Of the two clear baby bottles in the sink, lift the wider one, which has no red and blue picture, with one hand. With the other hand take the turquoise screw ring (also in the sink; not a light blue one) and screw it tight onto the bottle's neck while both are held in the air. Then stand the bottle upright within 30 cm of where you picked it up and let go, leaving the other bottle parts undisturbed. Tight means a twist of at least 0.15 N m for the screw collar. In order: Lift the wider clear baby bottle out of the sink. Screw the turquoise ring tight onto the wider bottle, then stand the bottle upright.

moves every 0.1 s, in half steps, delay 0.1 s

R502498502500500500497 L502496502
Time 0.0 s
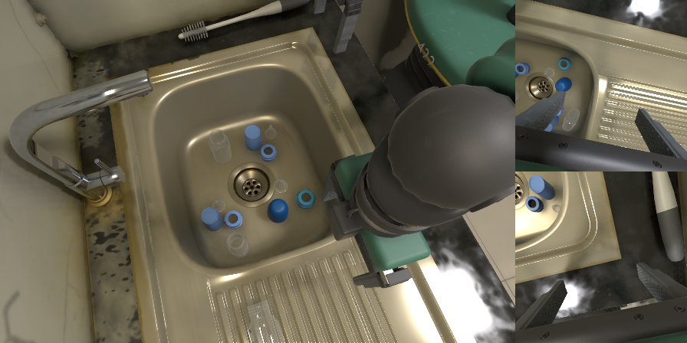C568 R532626388500600500472500596110e585507415 L525611273500600500528500404110e590517308

R490496490496498506500 L502498502500494500500
R472494470492494514493 L502500504500482500494
R454490452488488522500 L502500506500472500500
R445488439486486528496 L502502508500466500497
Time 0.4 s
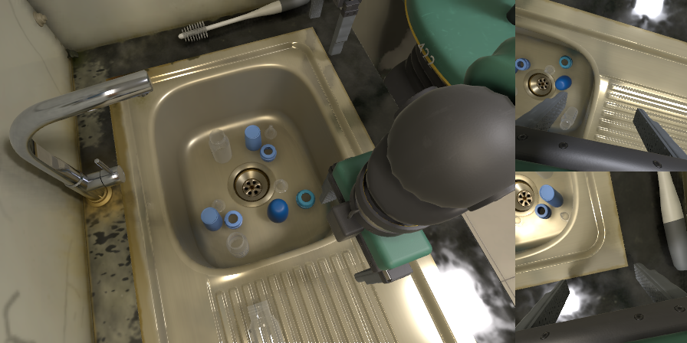C568 R526625382492600495467502594102e584507415 L525611274500600500539500408104e590517308

R441486433484486532500 L502502508500462500500
R439486431482484532495 L502502508500460500496
R437484431482484532500 L502500508500462500500
R437484429482484534496 L502502508500462500497
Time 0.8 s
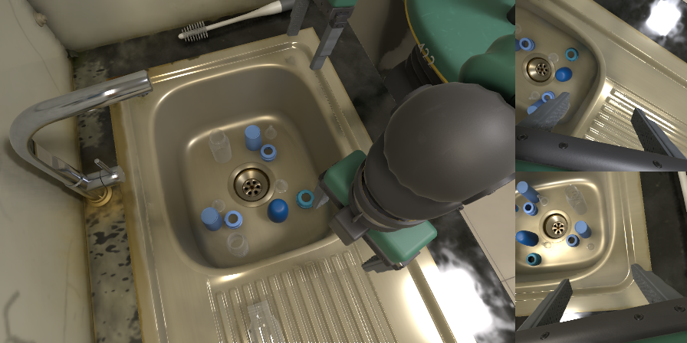C568 R513623368472594482456504590093e582508413 L525612275500600500563500422097e590517310

R439484429482484534500 L502502508500462500500
R441482429482484532495 L502502508500462500496
R439482431482486532500 L502502510500462500500
R439482431482486534496 L502502510500462500497
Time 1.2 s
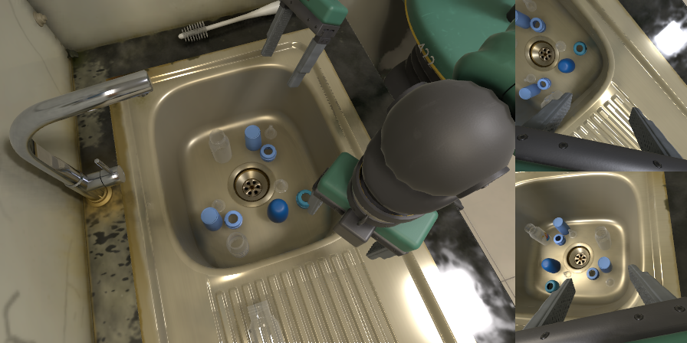C568 R500620353455583467446504584084e577509409 L525613277500600500582500443090e589517311

R441482431482486534500 L502502508498462500500
R443482433482486532500 L502502508500462500496
R451484446484494526500 L502502508500460500500
R462490462488504520500 L502502508500460500500
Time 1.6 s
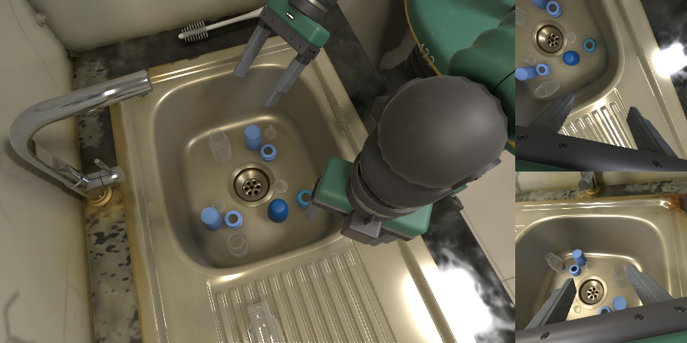C568 R488618340442567454439501579080e570513403 L525615278500600500595500468083e589517313

R478494478494508514500e492512468 L502500506500472500500
R492496492498506506497e490506492 L502498504500488502500
Re486502512
Re486502516 L502496504500500500497
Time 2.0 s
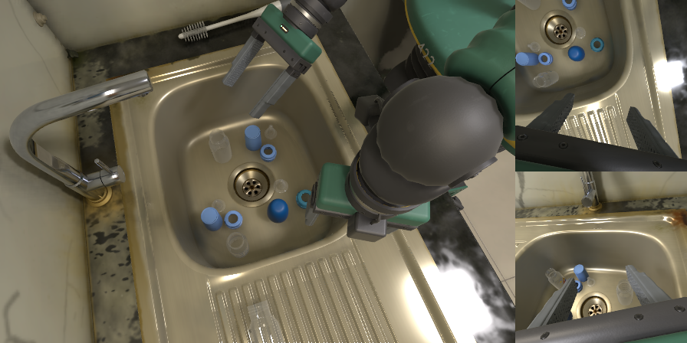C568 R485617337437563455442500581077e568515400 L525615279500600500598500481083e589516314

R500500504500512500500 L502496504500488500500
R498504504500526500500e518506460 L502500506500474500500
R500502502500524500500e512506468 L502500504500476500500
Re496504494
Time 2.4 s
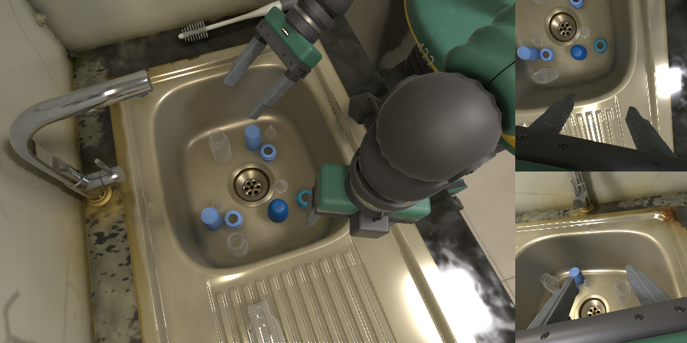C568 R485618337432563463452500588077e570515396 L525615279500600500600500494080e588516314

Re486502512
Re482502516 L500496504498500500497
R498502502500510500500 L502498506498488500500
R498510502500526498500e500512468 L502500508500474500500
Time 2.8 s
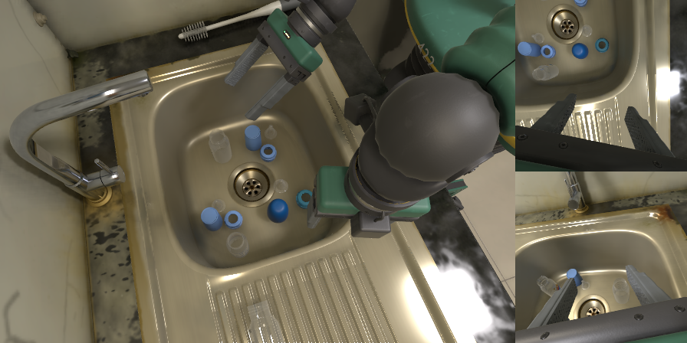C568 R484619337430563466456500590077e568516397 L525615280500600500600500498077e588516315

R500510502502524498500e500512470 L502500504500476500500
R500504504502512498500e492506492 L502500502500488500500
R502498502500504500500e488504508 L502498502
R500502504498510500500e486508500 L502498506500492500496
